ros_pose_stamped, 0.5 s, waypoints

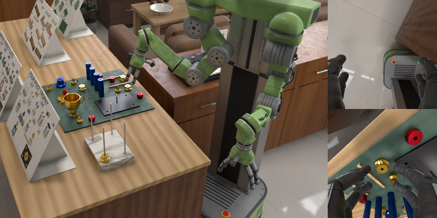R 176 -517 845, 15 -25 -96, 85 53 0, 39, tips 18 -28 146, 18 27 147, -18 27 147, -18 -28 147. L 383 252 795, 0 0 -100, 0 -100 0, 126, tips 18 74 147, 18 -74 147, -18 -74 147, -18 74 147. Base. Camera 1532 731 1956, -65 -49 -58, -63 78 4
right_pose: {position: {x: 0.1761, y: -0.5175, z: 0.8448}, orientation: {x: 0.479, y: 0.866, z: -0.073, w: 0.128}}
right_gripper: {position: 0.0390}
right_thumb: {thumb_x: 0.0184, thumb_y: -0.0276, thumb_z: 0.1464}
right_index: {index_x: 0.0184, index_y: 0.0274, index_z: 0.1468}
right_middle: {middle_x: -0.0184, middle_y: 0.0274, middle_z: 0.1465}
right_ring: {ring_x: -0.0184, ring_y: -0.0277, ring_z: 0.1466}
left_pose: {position: {x: 0.3833, y: 0.2517, z: 0.7947}, orientation: {x: -1.000, y: 0.000, z: 0.001, w: 0.000}}
left_gripper: {position: 0.1261}
left_thumb: {thumb_x: 0.0184, thumb_y: 0.0740, thumb_z: 0.1466}
left_index: {index_x: 0.0184, index_y: -0.0741, index_z: 0.1465}
left_middle: {middle_x: -0.0184, middle_y: -0.0741, middle_z: 0.1465}
left_ring: {ring_x: -0.0184, ring_y: 0.0741, ring_z: 0.1465}
base: {forward: 0.0000, left: 0.0000, turn_left: 0.000}

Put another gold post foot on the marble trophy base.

right_pose: {position: {x: 0.1761, y: -0.5181, z: 0.8172}, orientation: {x: 0.479, y: 0.866, z: -0.073, w: 0.128}}
right_gripper: {position: 0.0351}
right_thumb: {thumb_x: 0.0184, thumb_y: -0.0246, thumb_z: 0.1464}
right_index: {index_x: 0.0184, index_y: 0.0239, index_z: 0.1463}
right_middle: {middle_x: -0.0184, middle_y: 0.0239, middle_z: 0.1461}
right_ring: {ring_x: -0.0184, ring_y: -0.0237, ring_z: 0.1461}
left_pose: {position: {x: 0.3832, y: 0.2518, z: 0.7947}, orientation: {x: -1.000, y: 0.000, z: 0.001, w: 0.000}}
